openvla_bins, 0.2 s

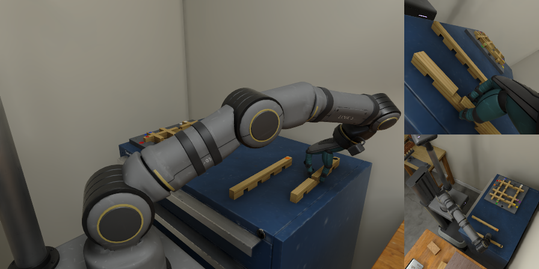R 296 106 730, 3 93 36, -71 -23 66, 10, tips 13 26 106, 18 49 107, 2 49 105. Base. Camera 390, -3 -93 -36

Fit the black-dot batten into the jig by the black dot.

126 113 123 128 129 128 0 128 128 128 128 128 128 128 128 128 128 128 128
